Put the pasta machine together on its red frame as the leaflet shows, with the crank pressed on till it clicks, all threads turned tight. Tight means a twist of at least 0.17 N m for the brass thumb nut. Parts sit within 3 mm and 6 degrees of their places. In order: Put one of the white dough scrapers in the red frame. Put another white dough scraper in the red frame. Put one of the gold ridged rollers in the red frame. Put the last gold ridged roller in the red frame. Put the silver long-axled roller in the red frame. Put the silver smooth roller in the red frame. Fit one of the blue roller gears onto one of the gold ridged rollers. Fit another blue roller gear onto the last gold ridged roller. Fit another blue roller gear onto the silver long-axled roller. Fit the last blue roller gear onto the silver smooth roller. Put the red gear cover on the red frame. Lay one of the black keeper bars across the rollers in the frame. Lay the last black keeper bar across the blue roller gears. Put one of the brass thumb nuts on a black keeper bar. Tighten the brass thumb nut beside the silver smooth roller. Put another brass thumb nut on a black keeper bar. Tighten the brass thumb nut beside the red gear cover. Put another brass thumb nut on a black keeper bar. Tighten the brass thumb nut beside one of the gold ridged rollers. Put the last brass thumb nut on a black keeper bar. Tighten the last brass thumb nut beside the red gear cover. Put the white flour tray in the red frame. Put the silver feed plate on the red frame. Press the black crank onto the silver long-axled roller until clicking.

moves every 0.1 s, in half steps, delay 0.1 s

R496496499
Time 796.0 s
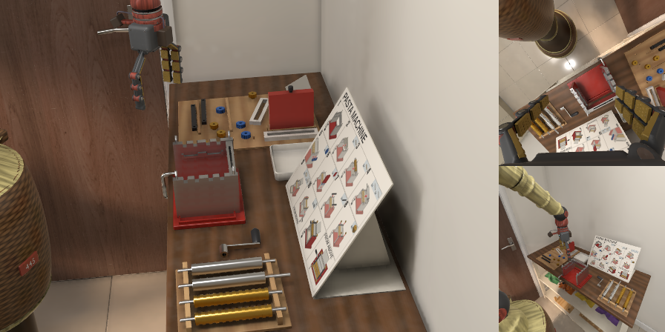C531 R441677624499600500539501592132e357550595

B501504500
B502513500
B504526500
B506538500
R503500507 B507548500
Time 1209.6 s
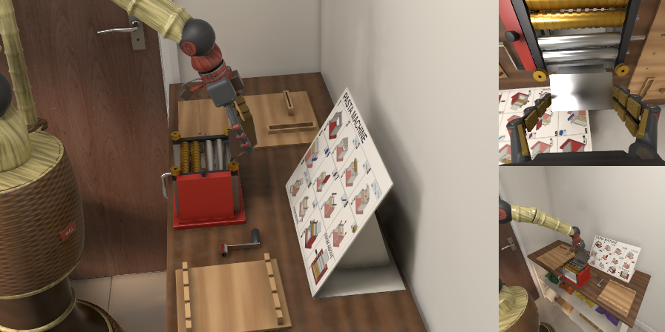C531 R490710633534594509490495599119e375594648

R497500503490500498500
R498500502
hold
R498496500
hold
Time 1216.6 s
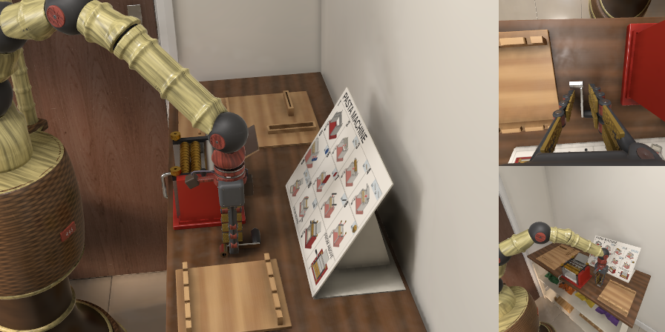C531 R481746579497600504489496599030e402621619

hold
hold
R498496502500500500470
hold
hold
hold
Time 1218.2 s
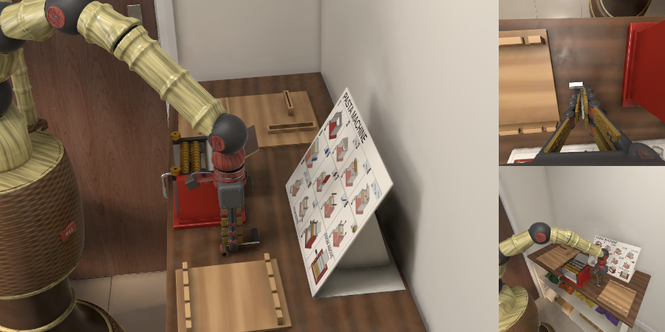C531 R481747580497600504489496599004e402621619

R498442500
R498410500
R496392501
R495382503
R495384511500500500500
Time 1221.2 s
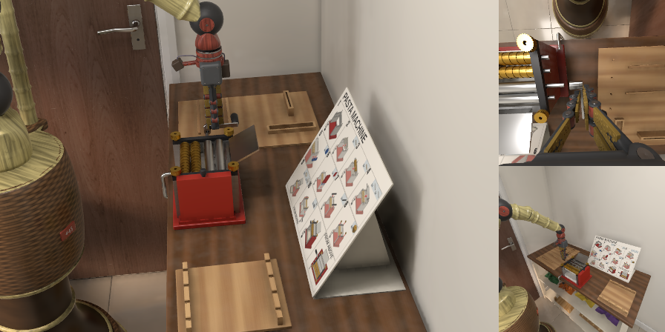C531 R468721673500600500490500599004e379595663

hold
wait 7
R496496491498504500500
R497496485498506500500
R498496483
R497498485
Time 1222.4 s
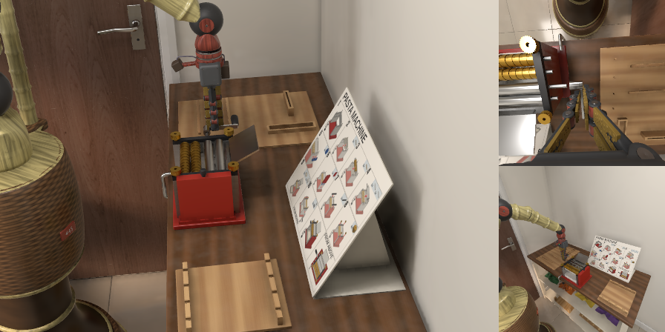C531 R468721671500600499492501600004e379595663

R499498487
R498496489
R498496491
hold
hold
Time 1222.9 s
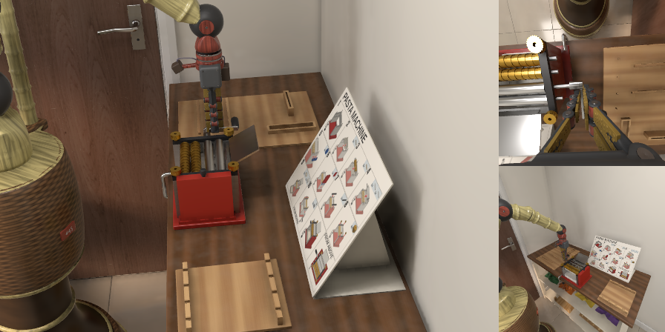C531 R468721669499600499493501600004e379595662

hold
R498496491
R499496485
R498496481
R500496484
R499498487
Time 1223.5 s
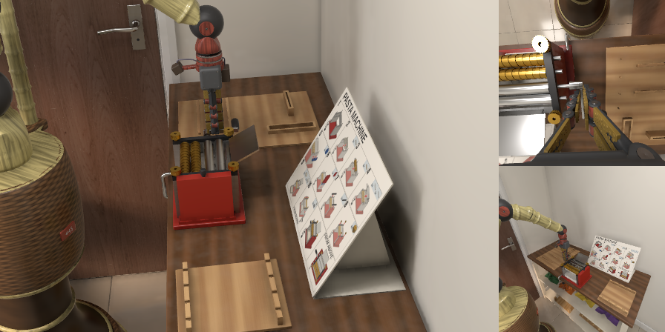C531 R468721667499600499492501600004e379595661

R498498489
R498498489
hold
R497498495
R496498501
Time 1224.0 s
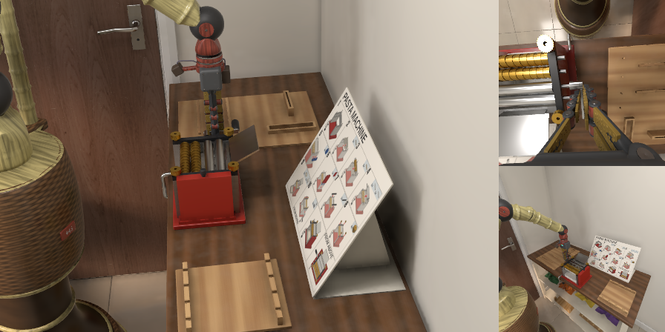C531 R469721665499600500493500600004e379595660

R497498503
R496498507
hold
hold
hold
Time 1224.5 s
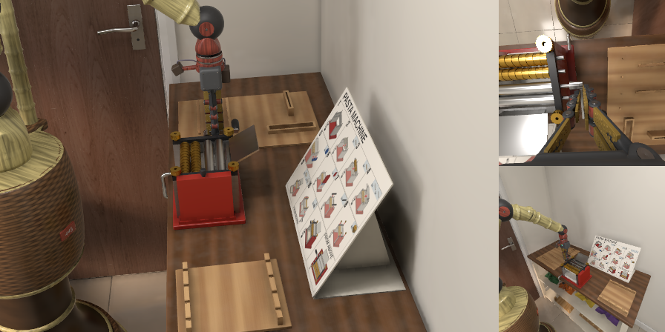C531 R468721666499600499492501600004e379595661

R498500500499500514500
R500504498498500528500
R501506496496502536500
R500506498496502536500
R500506498496500534500
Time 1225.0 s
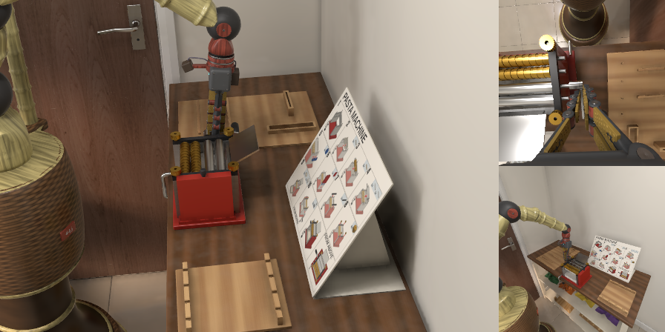C531 R469722666483598497492501600004e389600662

R498506498496500534500
R498506500496500534500
R498506500496500534500
R498506500496500536500
R496506499498500534500
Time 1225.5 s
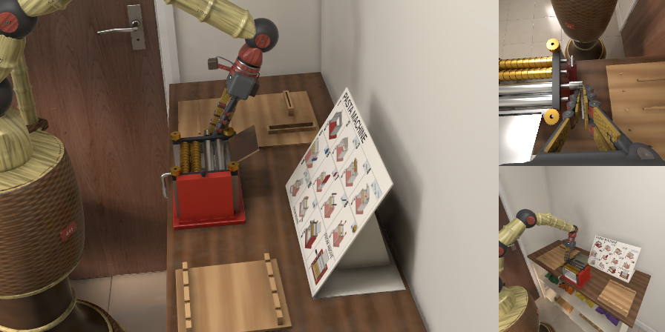C531 R470724665452588494492502600004e408614663

R496506499498500536500
R496504499497500532500
R496502499497500522500
hold
hold
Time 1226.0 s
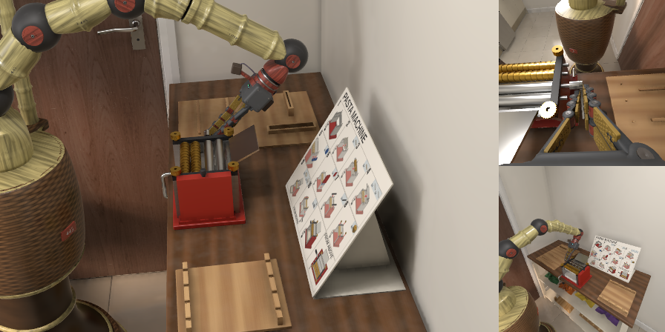C531 R470726665429570492491502600004e423631664

hold
hold
R496498499500502500510
R496498499500502500507
hold
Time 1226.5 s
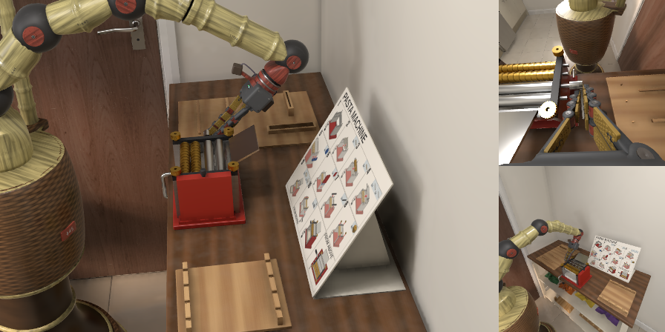C531 R469726665429570492491502600004e423631664

hold
hold
hold
R500492500
R514478501
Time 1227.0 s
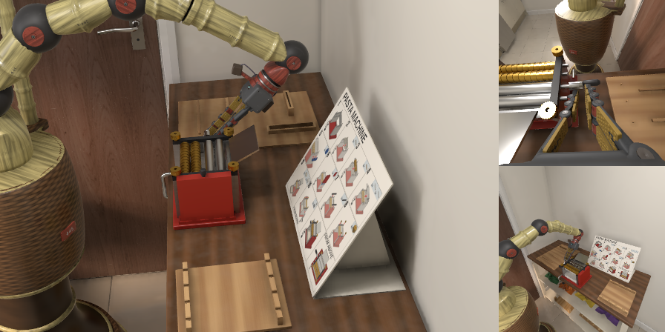C531 R469726665429570493492502600013e423631664

R530460503500500498500
R530444505500500490500
R515436505502500482500
R488434508502500472500
R466440507504500466500
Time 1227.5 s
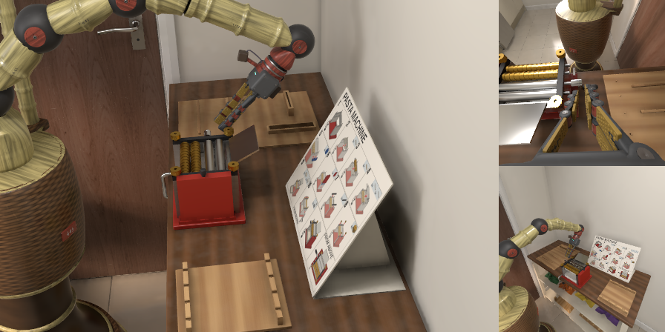C531 R475716666433574493492502600013e421627664

R456444506504500462500
R456446506505500460500
R457446507503500460500
R457444507502500462500
R456444506504500462500
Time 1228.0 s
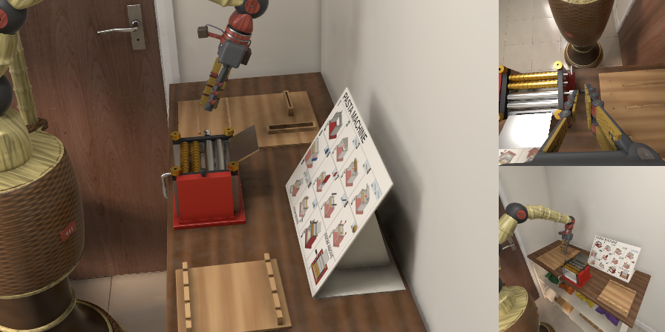C531 R466703669462592496493502600013e393600663

R456444506504500462500
R458448505504500466500
R464454506503500470500
R472468504503500478500
R483478502501500486500
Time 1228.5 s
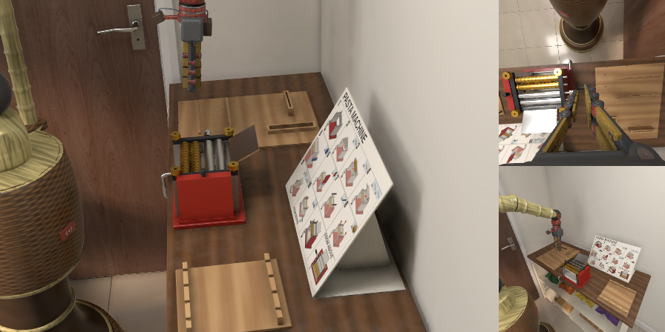C531 R455690670493600498493501600013e361585662

R492488500501500494500
hold
hold
hold
hold
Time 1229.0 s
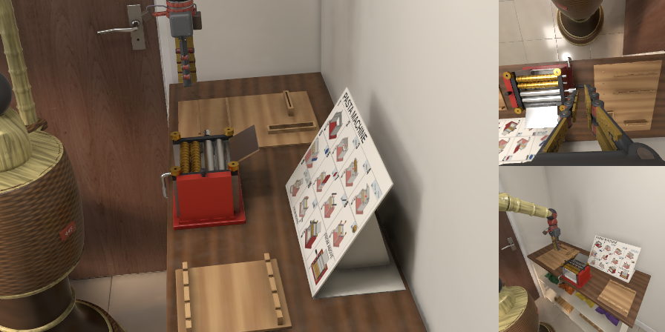C531 R454688671499600499493501600013e355583661

hold
hold
R496494499
hold
hold
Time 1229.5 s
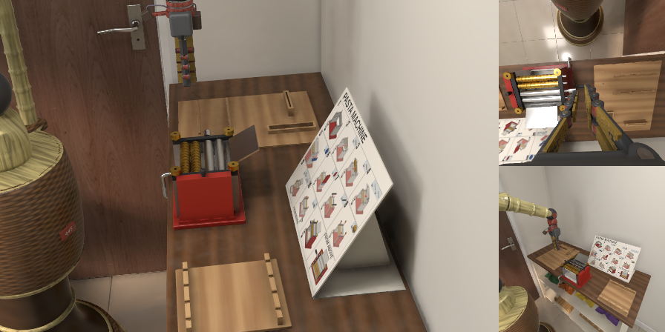C531 R453688671499600499493500600013e354583661

hold
R498498500
hold
hold
R496496499500500500540
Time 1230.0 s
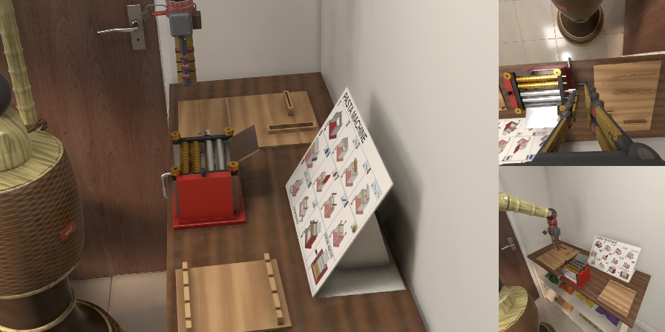C531 R453687671499600499493500600013e354583661

R496496499500500500540
R496496499500500498540
R498496498500500498540
R498496498500500500540
R498496500500500500540
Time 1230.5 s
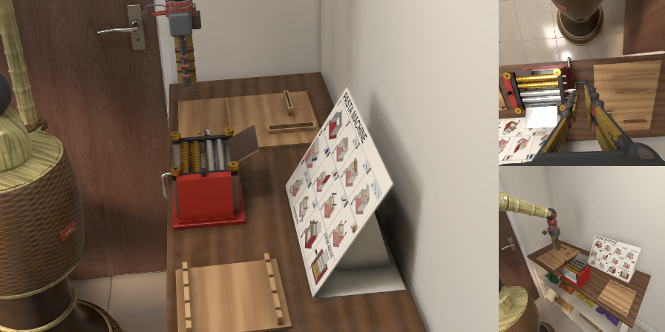C531 R453687671500600500493500600014e354583661

R498498500500500500540
R496498499500500500540
R496496499500500500540
R496496499500500500540
R496496499500500500536
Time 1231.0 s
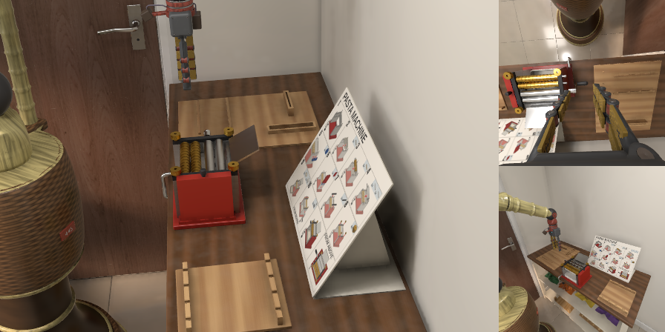C531 R453687671499600499493501600054e354583661

hold
hold
hold
hold
hold
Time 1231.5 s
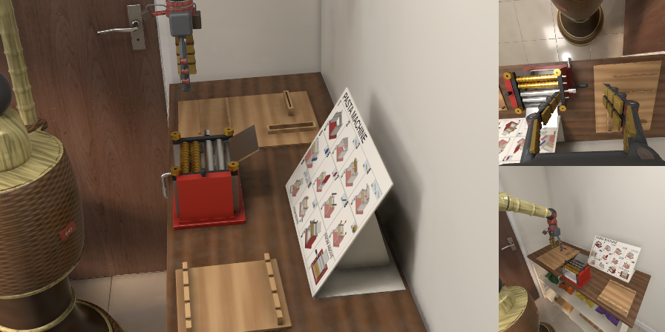C531 R453687671499600499493501600089e354583661

hold
hold
hold
hold
hold
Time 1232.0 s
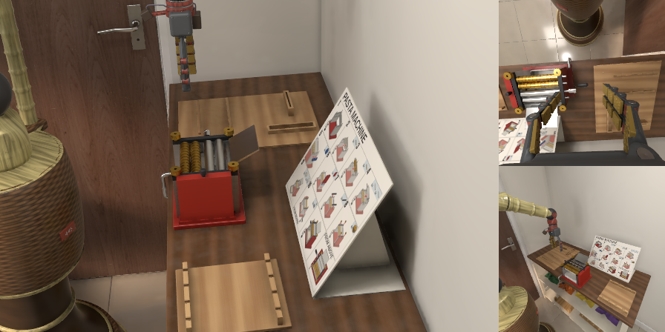C531 R453687671499600499493501600090e354583661

hold
hold
hold
hold
hold
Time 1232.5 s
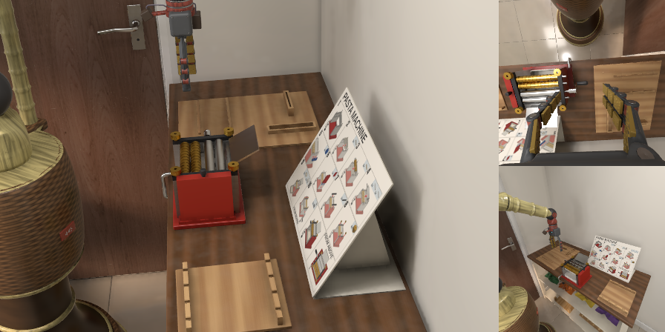C531 R453687671499600499493501600090e354583661

hold
hold
hold
hold
hold
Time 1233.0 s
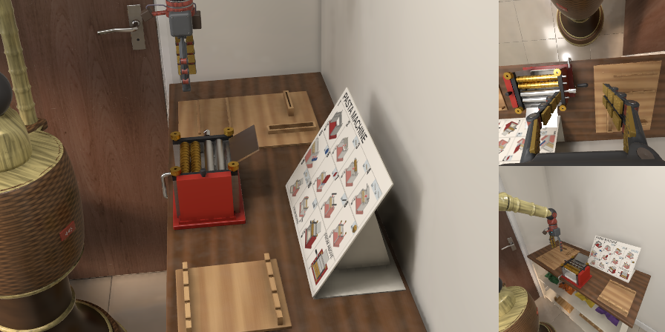C531 R453687671499600499493501600090e354583661

hold
hold
hold
hold
hold
